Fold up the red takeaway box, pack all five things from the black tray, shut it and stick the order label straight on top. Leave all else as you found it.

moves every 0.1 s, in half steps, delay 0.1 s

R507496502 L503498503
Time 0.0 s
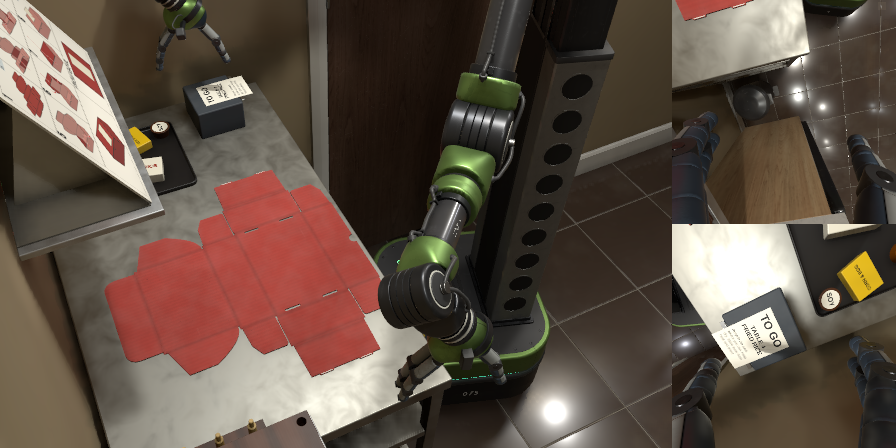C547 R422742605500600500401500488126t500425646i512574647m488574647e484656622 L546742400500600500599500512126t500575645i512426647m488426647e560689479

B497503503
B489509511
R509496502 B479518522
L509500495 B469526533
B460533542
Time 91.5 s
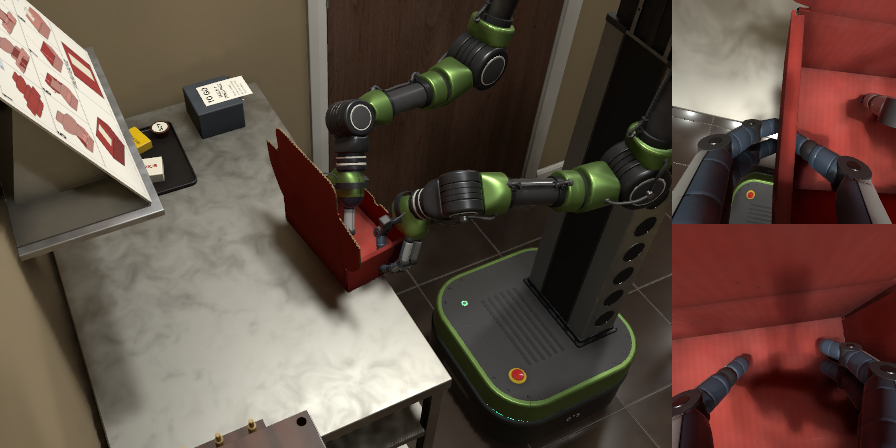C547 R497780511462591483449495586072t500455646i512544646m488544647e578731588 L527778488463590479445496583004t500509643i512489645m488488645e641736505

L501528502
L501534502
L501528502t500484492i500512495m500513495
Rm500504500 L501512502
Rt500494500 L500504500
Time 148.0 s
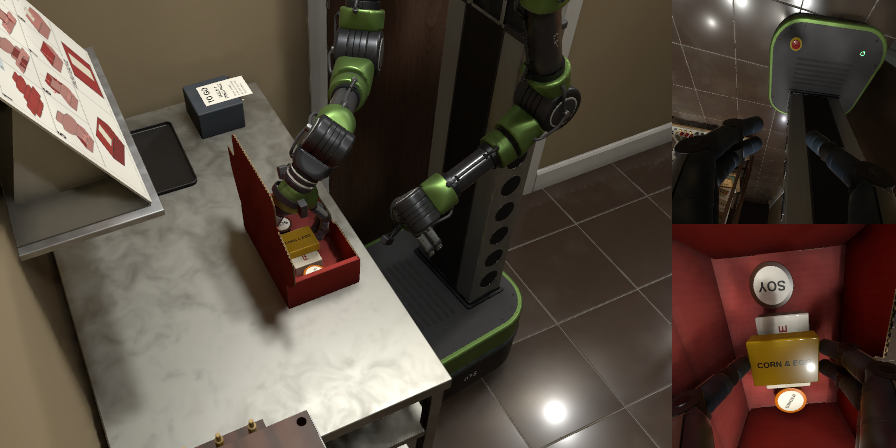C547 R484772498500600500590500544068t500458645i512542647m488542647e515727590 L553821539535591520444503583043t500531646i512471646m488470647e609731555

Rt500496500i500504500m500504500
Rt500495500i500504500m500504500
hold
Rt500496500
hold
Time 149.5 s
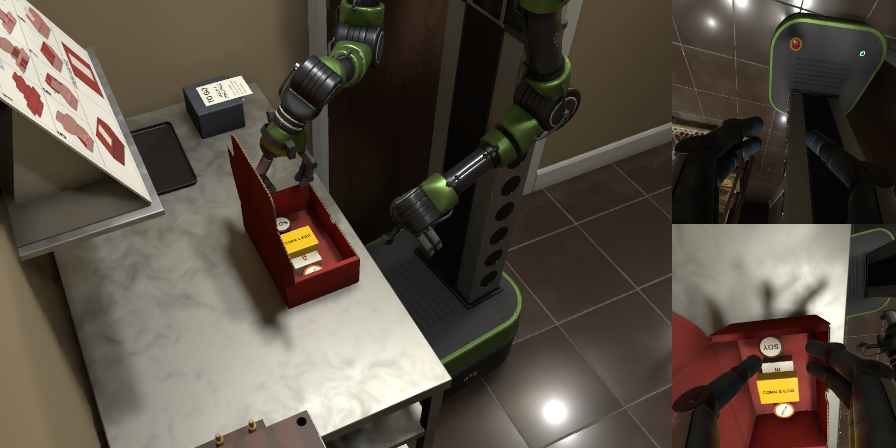C547 R477757524500600500591500542045t500469646i512530647m488530647e516733606 L553821539535591520444503583043t500531646i512471646m488470647e609731555

R436500615500504500500t500503500i500498500m500497500
R423500606501504502500t500507498i500494499m500494499
R411502597501504502500t500501500i500499500m500499500
R400504583502504501500t500505499i500496499m500495499
R390506569502506499500t500500501i500499501m500500501
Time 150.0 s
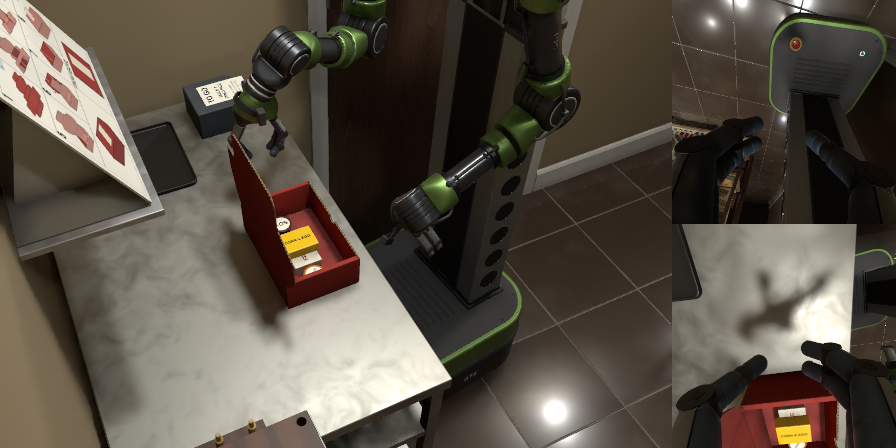C547 R461757547500600500592500539035t500474645i512526646m488525646e517736622 L553821539535591520444503583043t500531646i512471646m488470647e609731554

R384510555t500503500i500498500m500498500
R377510542501506502500t500498501i500500501m500501501
R374510531m500501500
R373512520501504502500
R372512510501504502500
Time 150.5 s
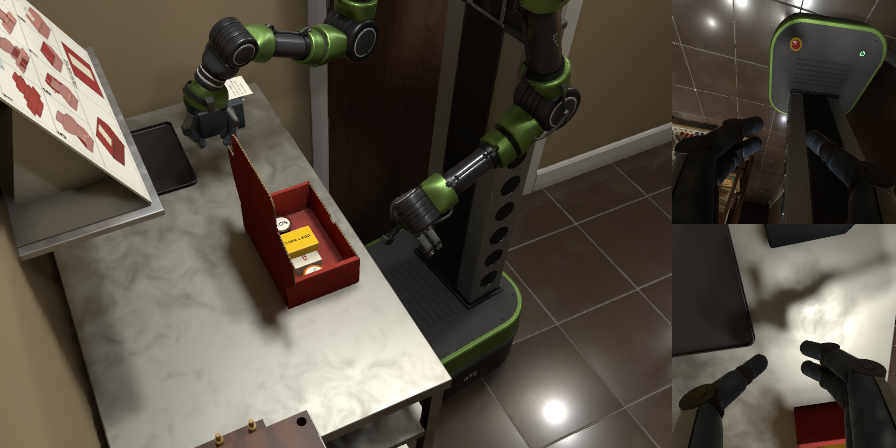C547 R435760558501600500593499536033t500474645i512525647m488525647e511735619 L553821539535591520444503583043t500531646i512471646m488470647e609731554

R370512502
R370512496499504502500
R371514492499504502500
R372514485499504502500
R372514481
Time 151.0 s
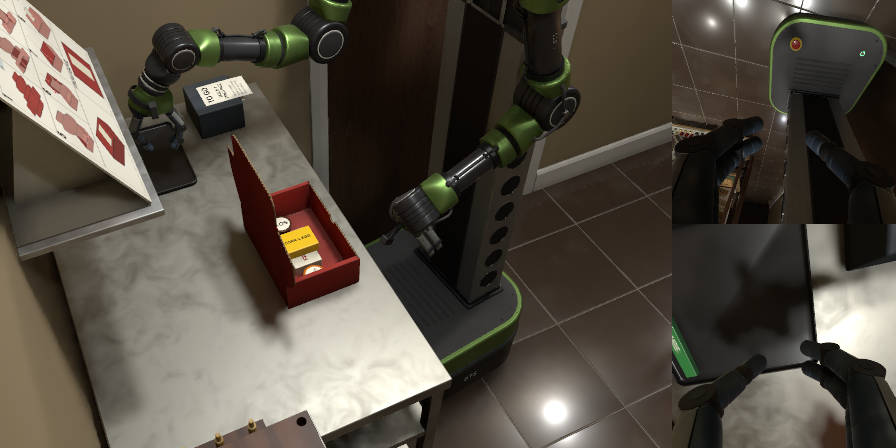C547 R406763557501600500594499533034t500474646i512525647m488525647e493729611 L553821539535591520444503583043t500531646i512471646m488470647e609731555

R373514477499504502500
R375514476
R375514474501504502500
R381514475
R418508481
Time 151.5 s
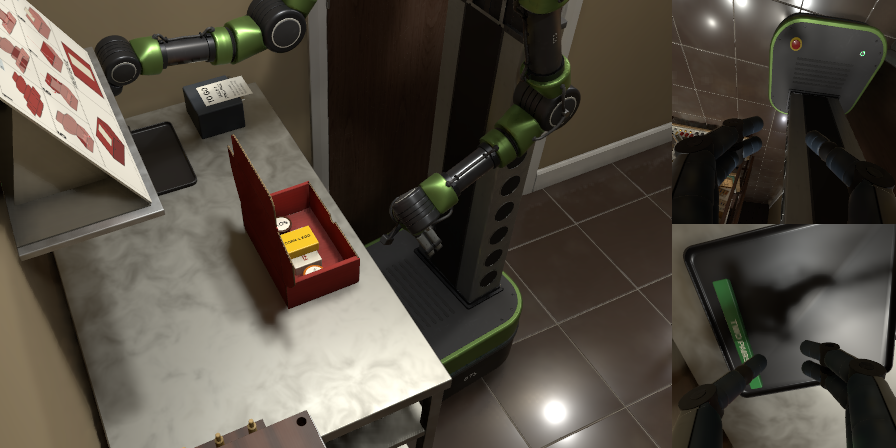C547 R378767553501600501595499531034t500474646i512525647m488525647e471716601 L553821539535591520444503583043t500531646i512471646m488470647e609731555

R460502490
hold
hold
hold
hold
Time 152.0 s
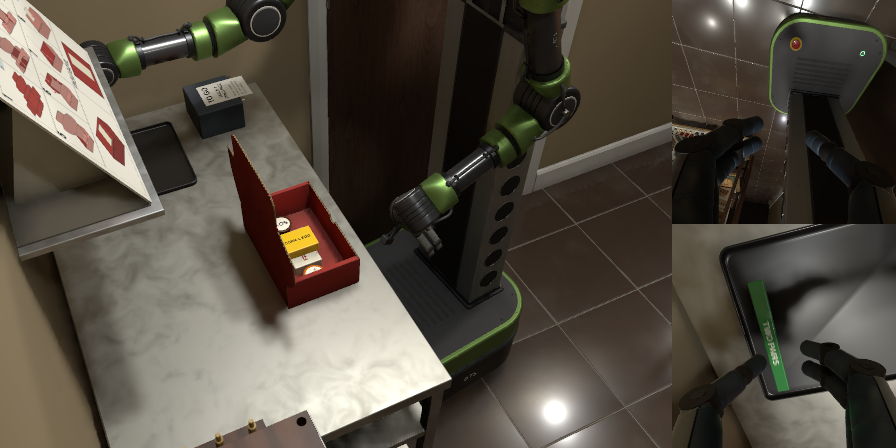C547 R370768551500600501595499531034t500474646i512525647m488525647e462706598 L553821540535591520444503583043t500531646i512471646m488470647e609731555

hold
R503500497
hold
hold
hold
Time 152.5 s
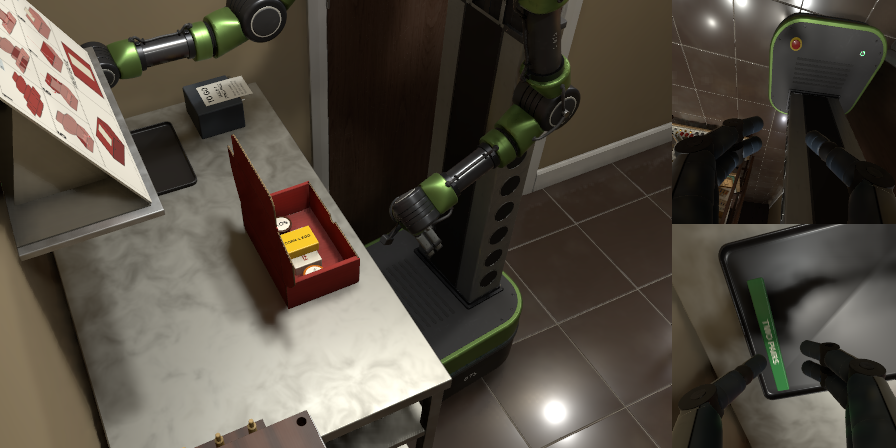C547 R370768550500600501595500531034t500474646i512525647m488525647e462707597 L553821539535591520444503583043t500531646i512471646m488470647e609731555

R502498499
hold
hold
R496530501
R490558501498502501500
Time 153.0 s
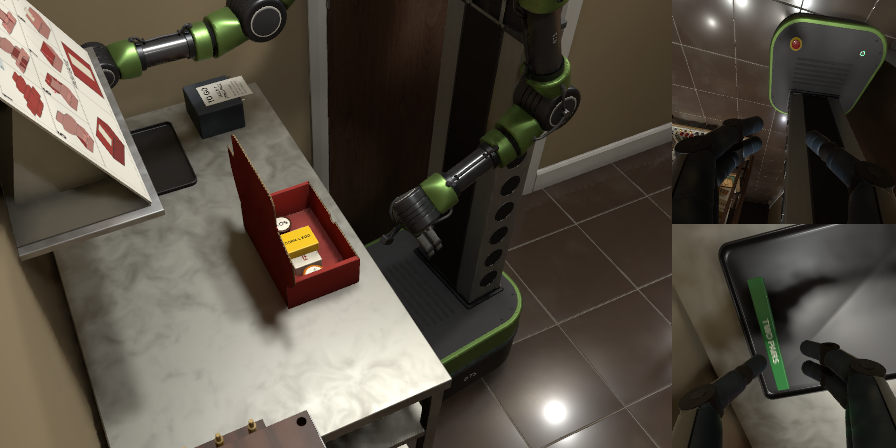C547 R370768550500600501595500531034t500474646i512525647m488525647e462706597 L553821540535591520444503583043t500531646i512471646m488470647e609731555

R492566502
R496548501
R502526501
hold
R514500505
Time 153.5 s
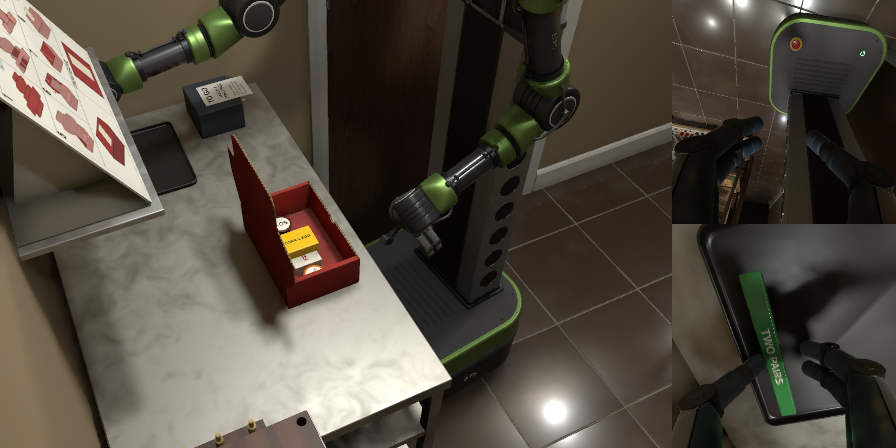C547 R368779550500600500595500530034t500474646i512525647m488525647e459703596 L553821539535591520444503583043t500531646i512471646m488470647e609731555

R521500507
hold
R509502502
R500508500t500501500
R496512499i500495500m500496500
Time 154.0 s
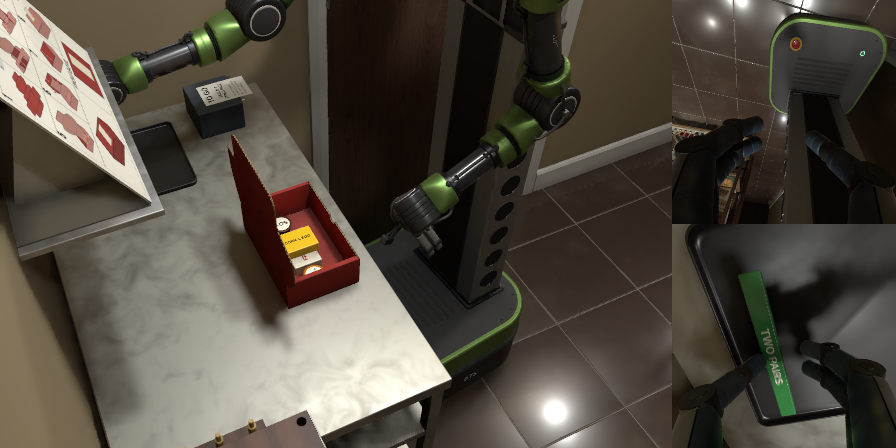C547 R370779551500600500595500530034t500473645i512525647m488525647e462706597 L553821540535591520444503583043t500531646i512471646m488470647e609731555

Rt500500501i500494500m500495500
R498502501t500499500i500494500m500495500
Rt500499500i500495500m500495500
Ri500494500m500495500
Rm500495500
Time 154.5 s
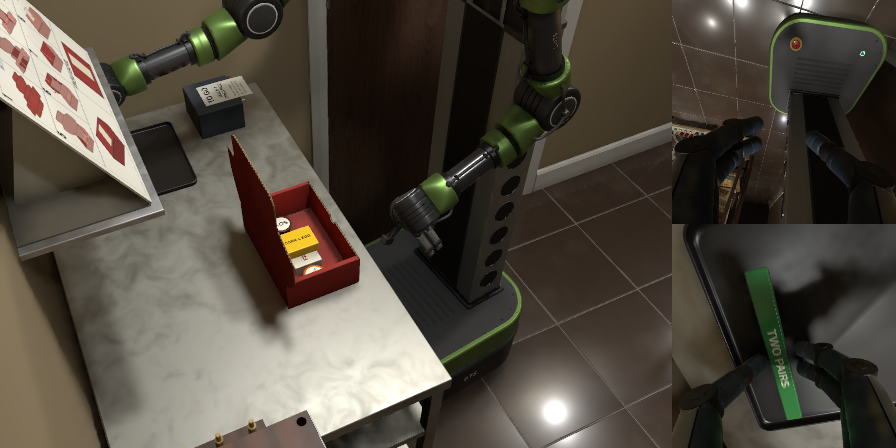C547 R370780551500600500595500530028t500474645i512518647m488519647e460704596 L553821540535591520444503583043t500531646i512471646m488470647e609731555

Ri500495500m500495500
Ri500495500m500495500
Ri500495500m500495500
Ri500495500m500495500
Ri500495500m500495500
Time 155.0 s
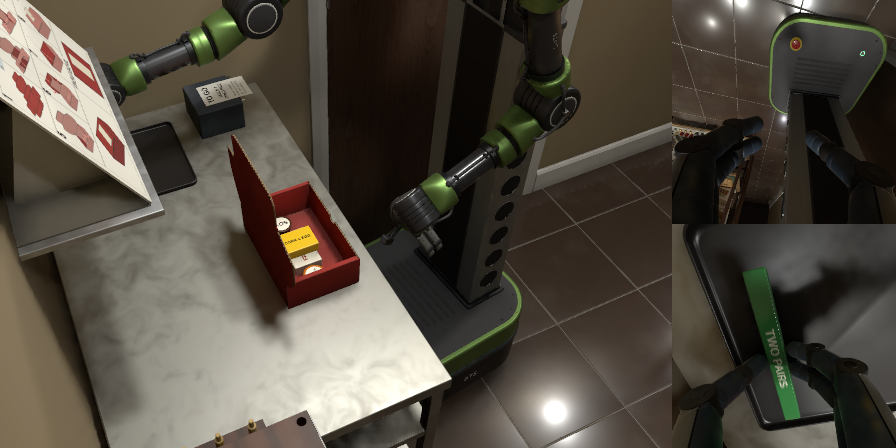C547 R370780551500600500595500530020t500474645i512511647m488512647e460704596 L553821539535591520444503583043t500531646i512471646m488470647e609731555

Ri500495500m500495500
Ri500495500m500500499
Rt500505499i500498499m500497499
Rt500511497i500496497m500494497
Rt500515495i500493496m500491496
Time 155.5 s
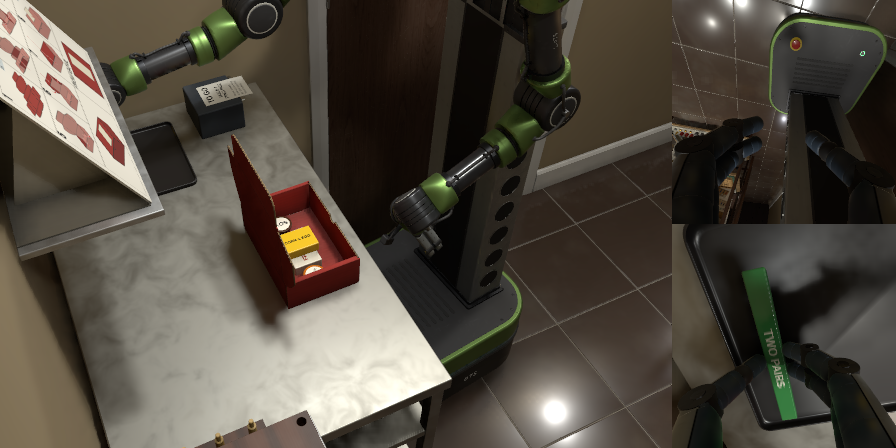C547 R370780551500600500595500530017t500474645i512507647m488509646e460704596 L553821539535591520444503583043t500531646i512471646m488470647e609731555

R502498501t500513496i500492496m500491496
R502482501i500491496m500490496
R502460501
R500430500
R502416499
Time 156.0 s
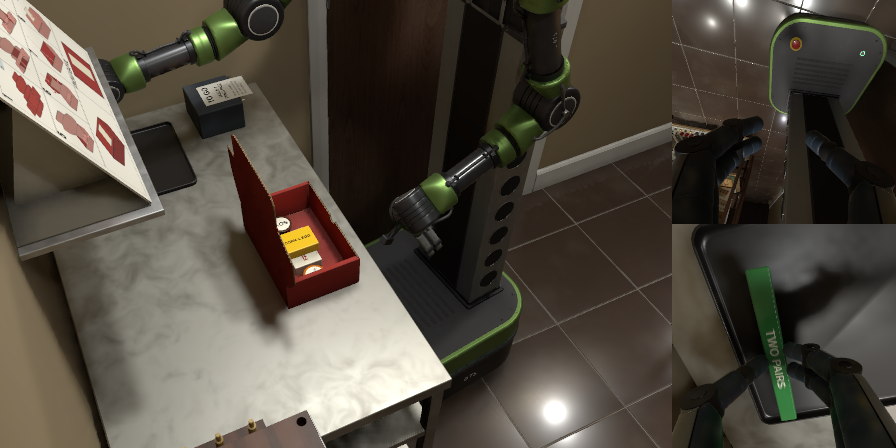C547 R370777551500600500595500530015t500476645i512507646m488509646e461705597 L553821539535591520444503583043t500531646i512471646m488470647e609731555

R502434501
hold
R502490501
hold
hold
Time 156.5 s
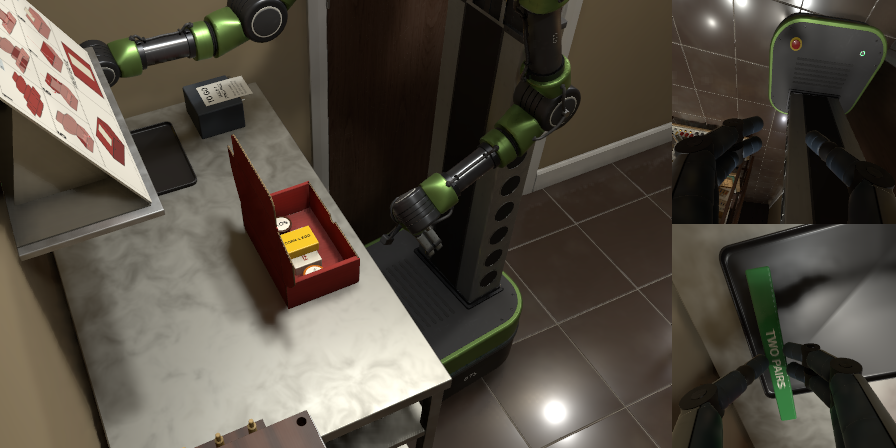C547 R370767551500600500595500530015t500476645i512507646m488509646e462707598 L553821540535591520444503583043t500531646i512471646m488470647e609731555

hold
hold
hold
R502496501
hold
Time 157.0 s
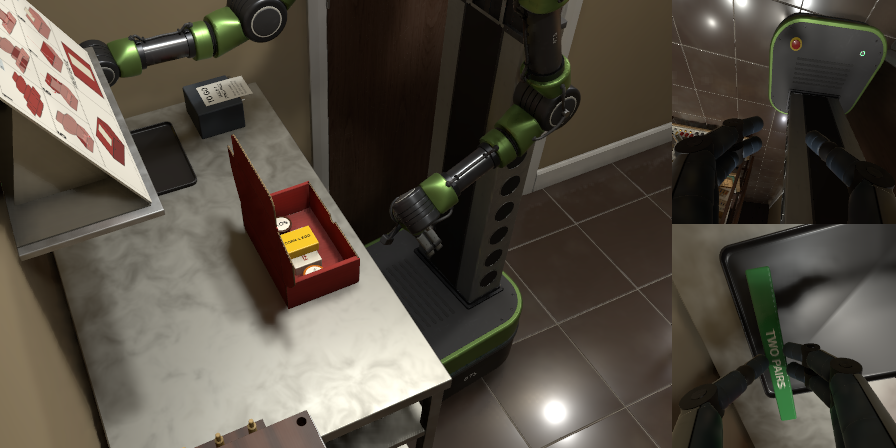C547 R370767551500600500595500530015t500476645i512507646m488509646e462707598 L553821540535591520444503583043t500531646i512471646m488470647e609731555

hold
hold
R547492504500498500500
R591484506
R629480508
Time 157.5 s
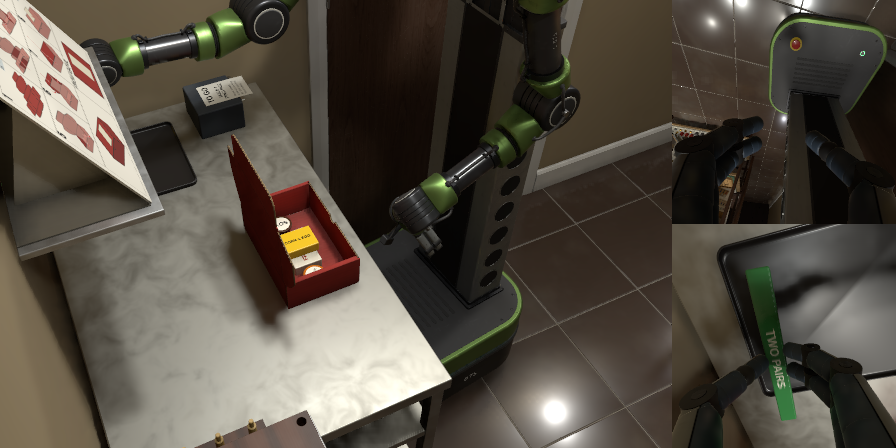C547 R373766551500600500595500530015t500476645i512507646m488509646e464708598 L553821539535591520444503583043t500531646i512471646m488470647e609731555

R636476510500498500500
R638478510502496499500
R636480510
R635482507501496498500
R635484507
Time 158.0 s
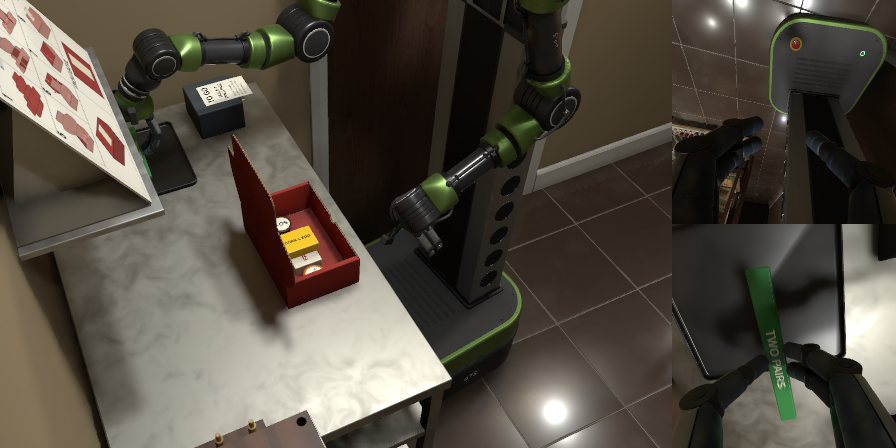C547 R402762553499600500595501532015t500476645i512507646m488509646e486725606 L553821540535591520444503583043t500531646i512471646m488470647e609731555

R636484504
R635484500501498498500
R635486494501496498500
R634488488
R633490480500496500500
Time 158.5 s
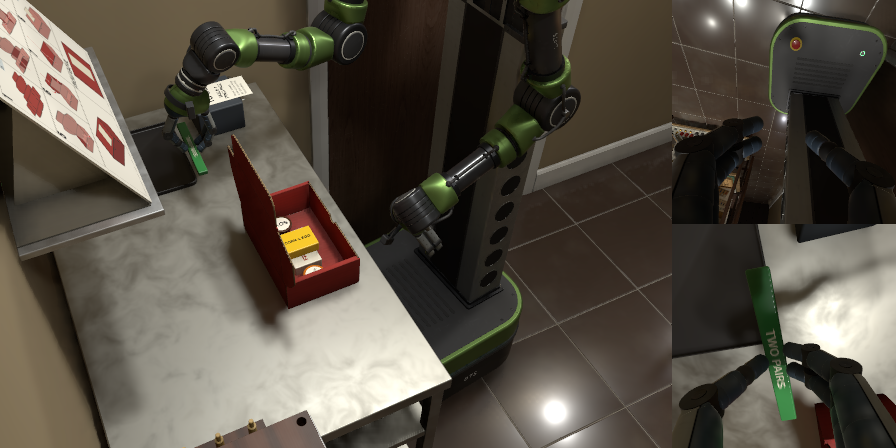C547 R431758552500600500594500534015t500476645i512507646m488509646e504733614 L553821540535591520444503583043t500531646i512471646m488470647e609731555

R633490472500496500500
R630492460
R623494448499496498500
R615496435
R607498421499496498500
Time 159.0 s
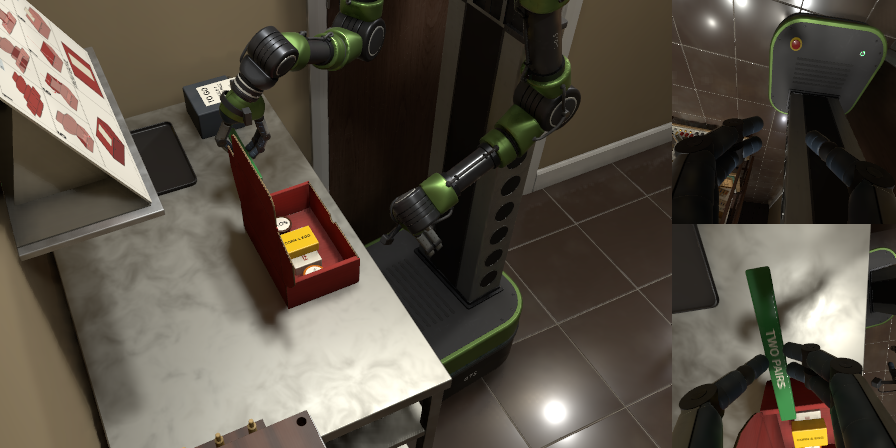C547 R459757544499600500593501537015t500476645i512507646m488509646e515735619 L553821539535591520444503583043t500531646i512471646m488470647e609731554

R595498408
R586500398499496498500
R571502389
R561504384
R547504377500498500500
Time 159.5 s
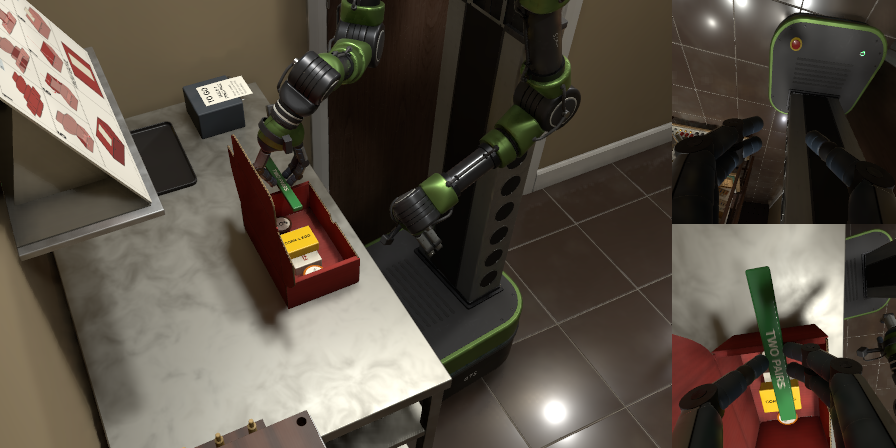C547 R478757523500600500592500539015t500476645i512507646m488509646e516734609 L553821539535591520444503583043t500531646i512471646m488470647e609731554

R539508379
R530530398
R521552426498498499500
R512562459
R505552486
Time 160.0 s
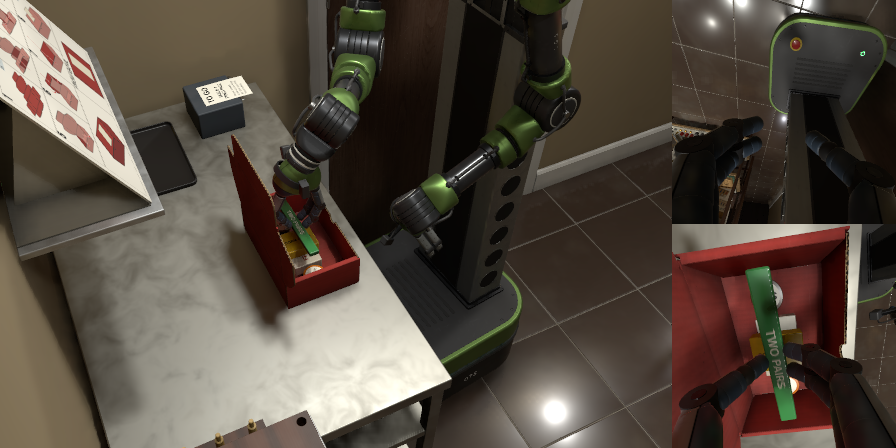C547 R485764500500600501592500540015t500476645i512507646m488509646e516727590 L553821539535591520444503583043t500531646i512471646m488470647e609731554

R500532500
hold
hold
R501500504
hold
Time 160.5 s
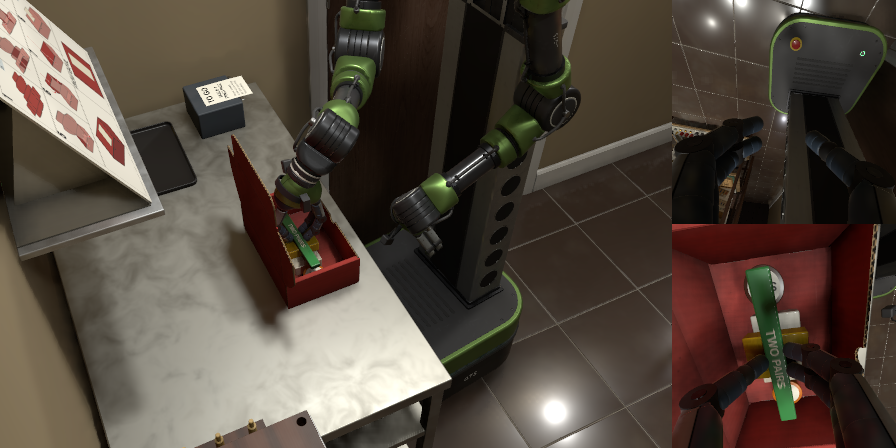C547 R485769499500600500591500540015t500476645i512507646m488509646e516727590 L553821539535591520444503583043t500531646i512471646m488470647e609731555

hold
hold
hold
R499500504
hold
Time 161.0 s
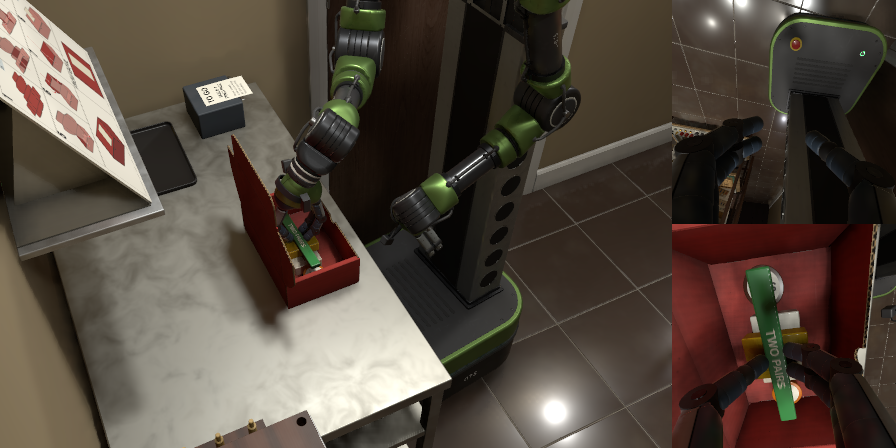C547 R486769499500600500591500540015t500476645i512507646m488509646e516727590 L553821539535591520444503583043t500531646i512471646m488470647e609731555

hold
hold
Rt500508498i500493497m500492496
Rt500503499i500498499m500497499
Rt500499500i500501500m500501500
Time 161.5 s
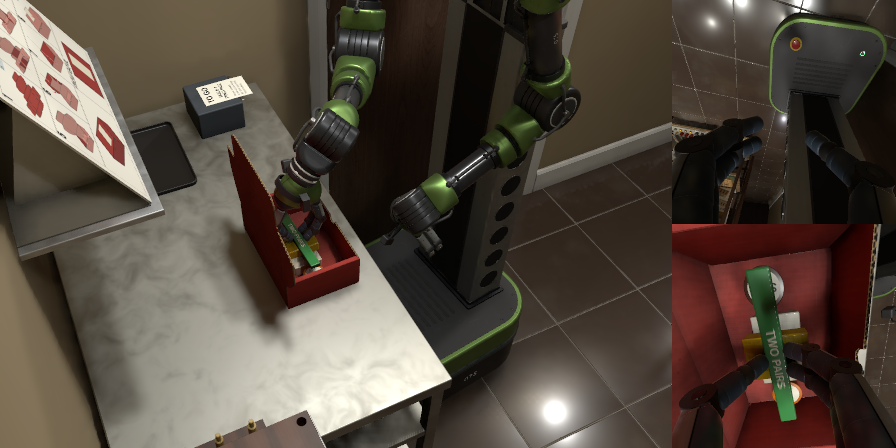C547 R485769499500600500591500541015t500476645i512507646m488509646e516727590 L553821539535591520444503583043t500531646i512471646m488470647e609731554

Rt500498500i500502500m500502500
Rt500497500i500504500m500504500
Rt500496500i500505500m500505500
Rt500490500i500517500m500517500
Rt500489501i500517501
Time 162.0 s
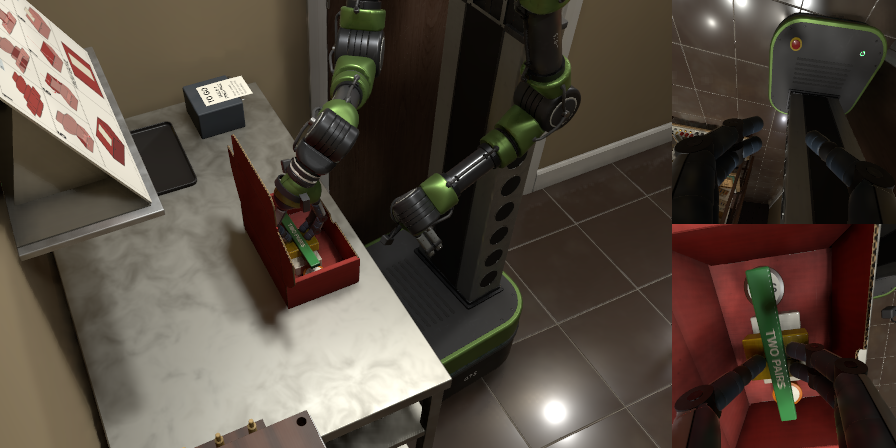C547 R485769499500600500591500540024t500472645i512512646m488513646e516727590 L553821539535591520444503583043t500531646i512471646m488470647e609731554

Rt500490501i500515501m500514501
Rt500493501i500510501m500508501
Rt500503500i500504500m500502500
Rt500507500i500501500m500499500
Rt500502500i500498500
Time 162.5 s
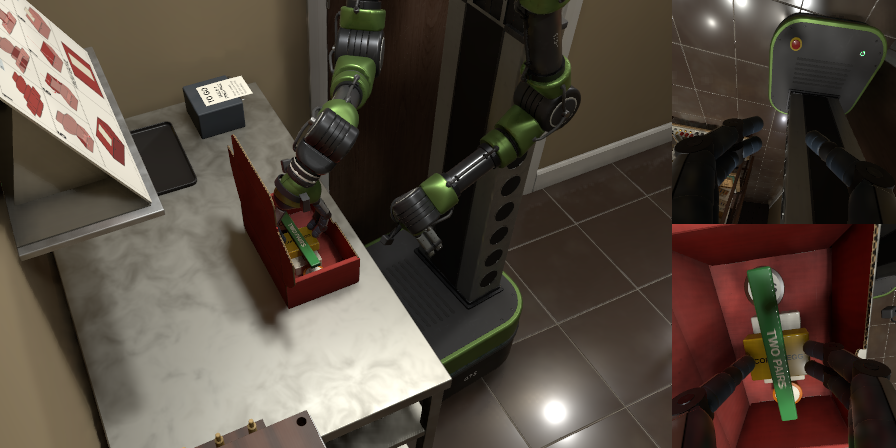C547 R485769499500600500591500540049t500462646i512528646m488528646e516727590 L553821539535591520444503583043t500531646i512471646m488470647e609731554

Rt500506499i500494499m500495499
Rt500510498i500491498m500491498
Rt500513497i500490498m500490498
R501492504t500509498i500494499m500494499
R499458513494502500500t500503500i500499500m500499500
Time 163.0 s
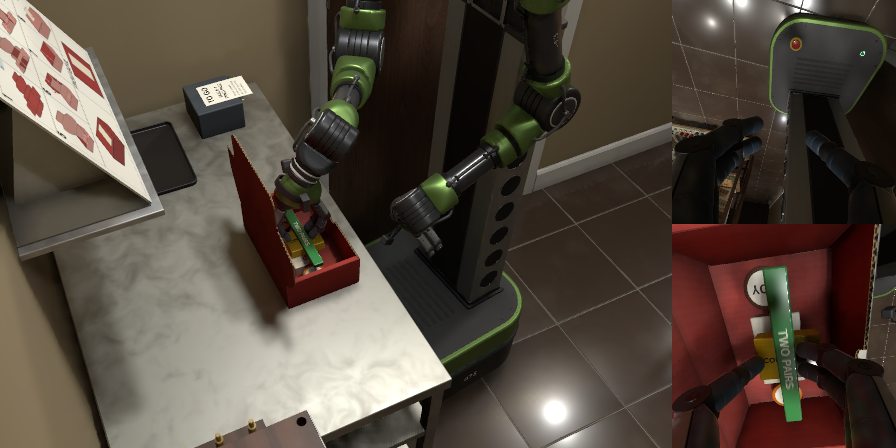C547 R485769499500600500591500540029t500473644i512519645m488520645e516727590 L553821539535591520444503583043t500531646i512471646m488470647e609731555

R497424528485508498500t500497501i500507501m500507501
R494426560469518494500t500494502i500512502m500511502
R491454589455530487500
R491484604452542478500
R492496600454550469500
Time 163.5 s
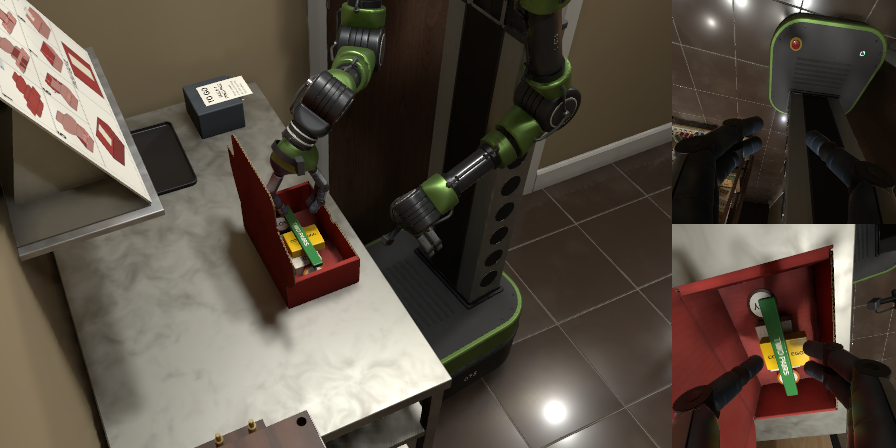C547 R484758509504598480596502529041t500470645i512528646m488528646e516731601 L553821539535591521444503583043t500531646i512471646m488470647e609731555

R494500585463556463500
R495504572468558459500m500501500
R498504561472558458500
R498506554474558457500
R499506550476558457500
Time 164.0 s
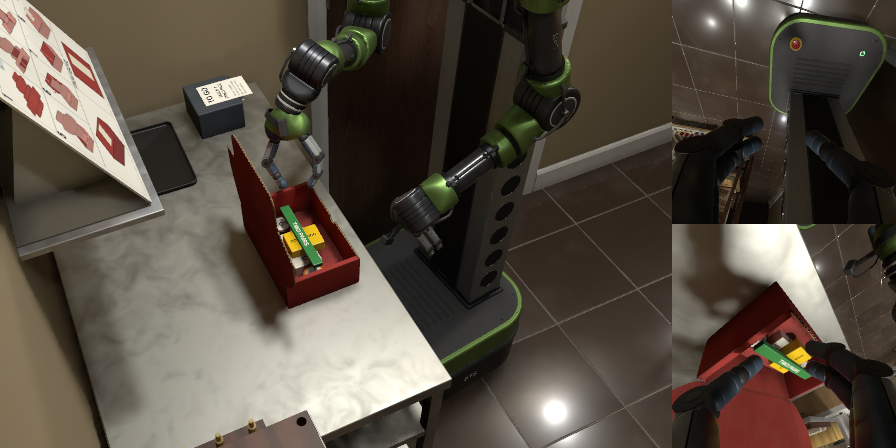C547 R483758525515585450597477490043t500469645i512530646m488530646e520736625 L553821539535591520444503583043t500531646i512471646m488470647e609731555

R501506548478558456500
R501506543480560456500
R503506541482560455500
R504506536483560455500
R503506534484560457500
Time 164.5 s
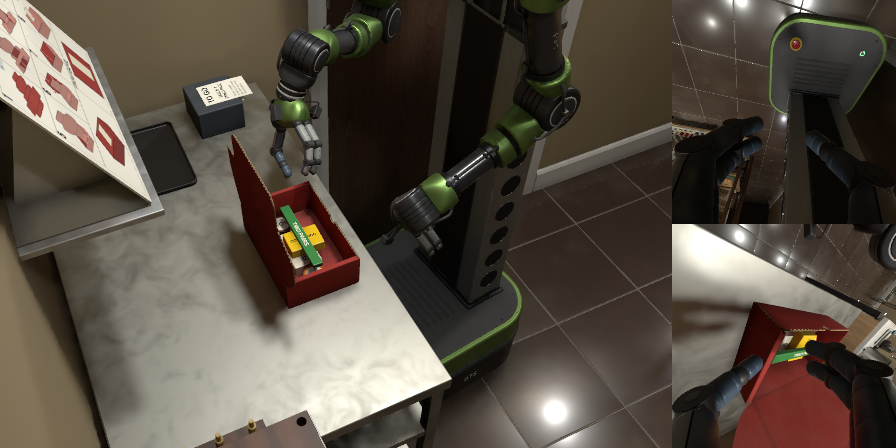C547 R483759534514570430570443457043t500469645i512530646m488530646e526736638 L553821540535591520444503583043t500531646i512471646m488470647e609731554

R503506532486560456500
R503506532488562456500
R504506530488562456500
R504506530490562455500
R505506528490562455500
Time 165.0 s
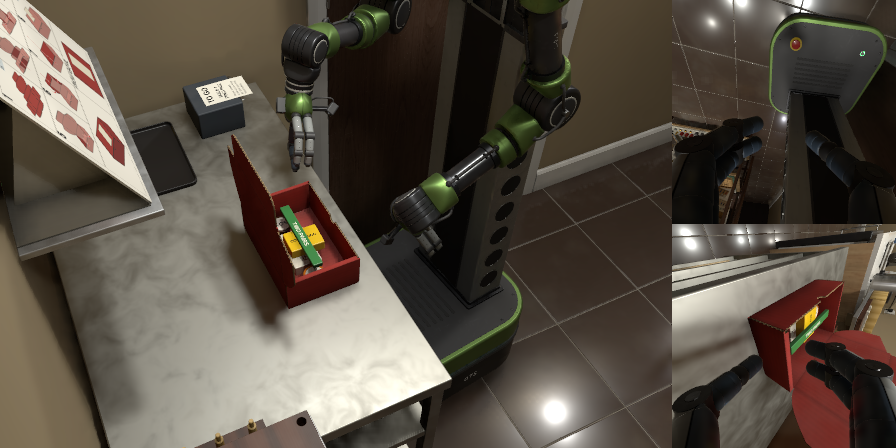C547 R484761541500559420523422442043t500469645i512530646m488530646e532735646 L553821540535591520444503583043t500531646i512471646m488470647e609731554

R505504526492562455500
R505506526492562457500
R503506526494560456500
R503506526494560456500
R502504524496562454500
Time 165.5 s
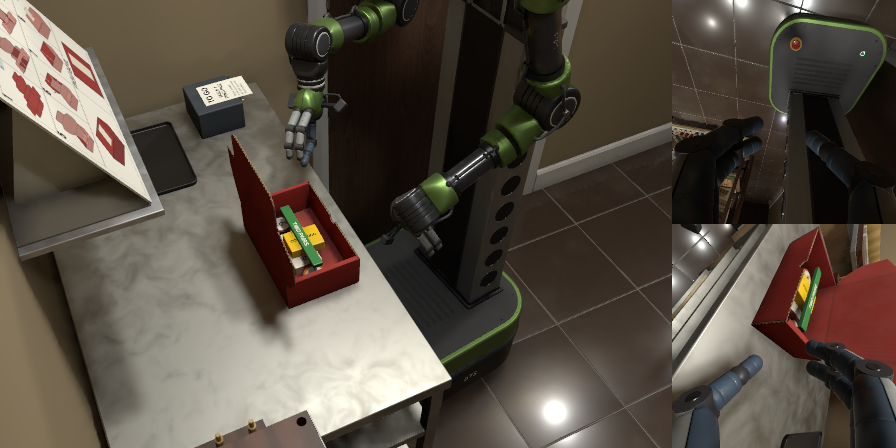C547 R484762547482558420469420449043t500469645i512530646m488530646e536733651 L553821540535591520444503583043t500531646i512471646m488470647e609731554

R504504524497562453500
R504504522497562453500
R504504522499560452500
R502504522504560453500
R502504522510558452500
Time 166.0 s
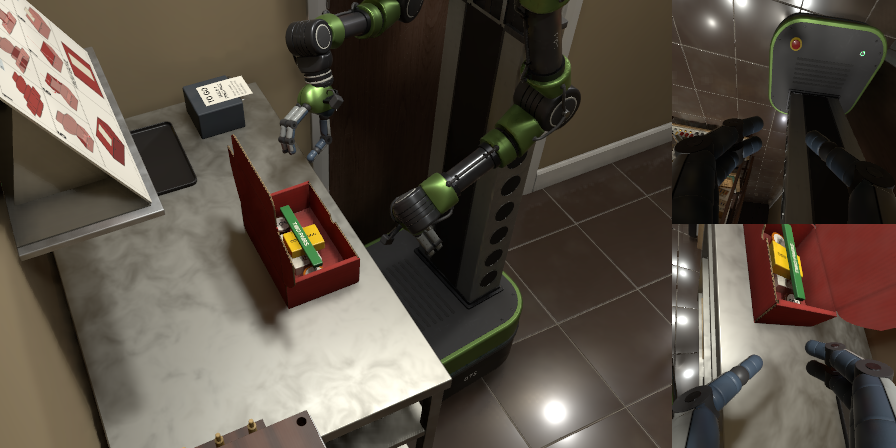C547 R484763552468566431425439476043t500469645i512530646m488530646e539732654 L553821540535591520444503583043t500531646i512471646m488470647e609731554

R500504521515556450500
R500504521519552447500
R497502519521552447500
R498502521523550446500
R497502519521548449500
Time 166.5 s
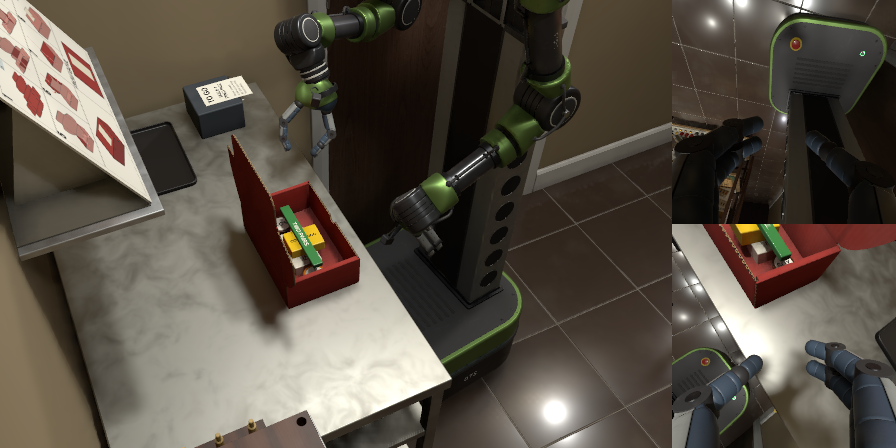C547 R484764557473585454404474508043t500469645i512530646m488530646e537733648 L553821540535591520444503583043t500531646i512471646m488470647e609731554

R498502515515532465500
hold
R501500504503506495500
hold
hold
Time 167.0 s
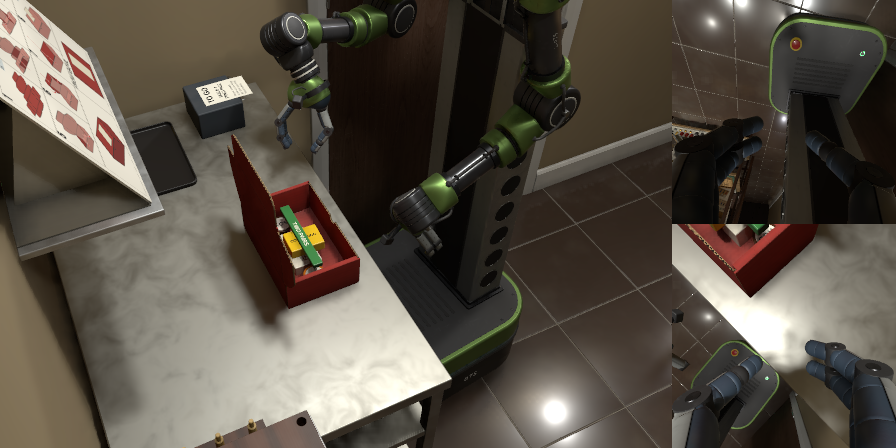C547 R484765560483592466403492524043t500469645i512530646m488530646e534735643 L553821540535591520444503583043t500531646i512471646m488470647e609731554

hold
hold
hold
R501500498
hold
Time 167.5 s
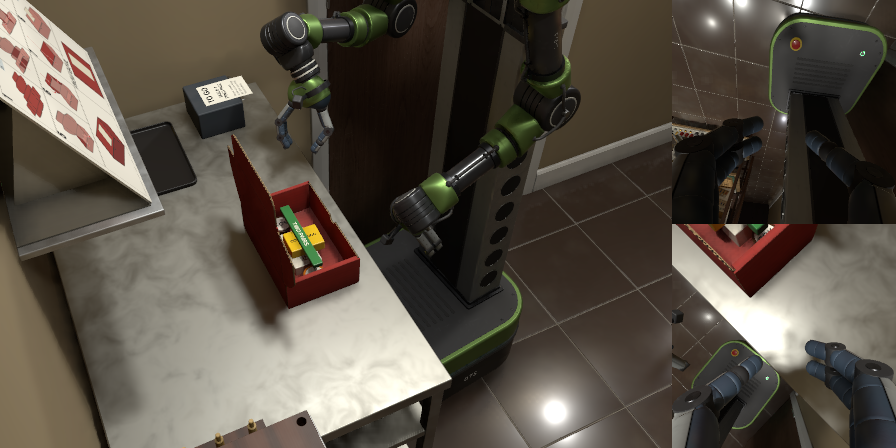C547 R484765560483592466403492524043t500469645i512530646m488530646e534735643 L553821540535591520444503583043t500531646i512471646m488470647e609731554

hold
R500500500
hold
hold
B498503499
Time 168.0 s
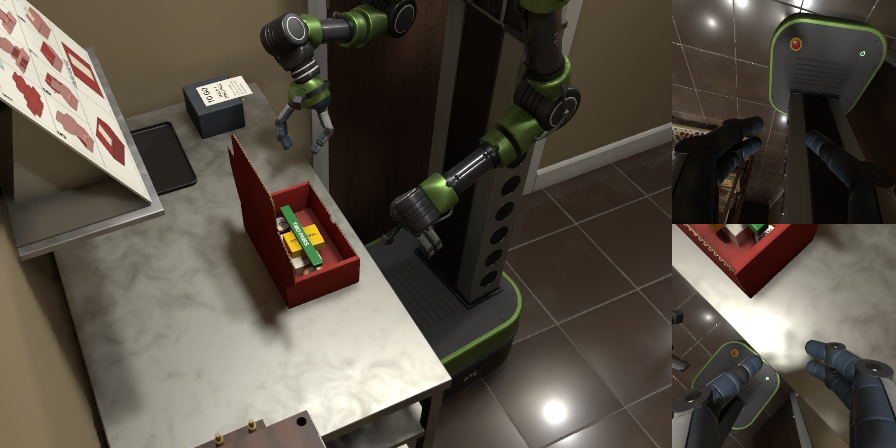C547 R484765559483592466403492524043t500469645i512530646m488530646e534735643 L553821540535591520444503583043t500531646i512471646m488470647e609731554

B494510496
B487521493
B480533489
B475543486
B471550483
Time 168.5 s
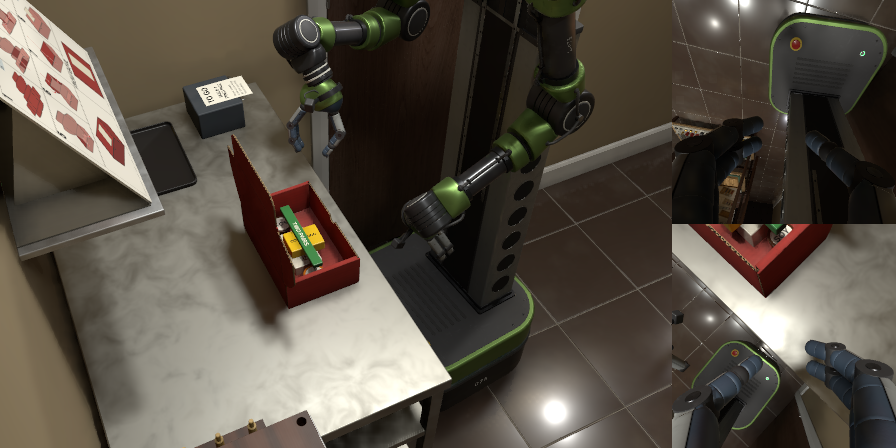C547 R493765557483592466404492527043t500469645i512530646m488530646e543735639 L562821535536591519446503584043t500531646i512471646m488470647e616731550

B468554482
B467556481
B468555482
B470551483
B473545485
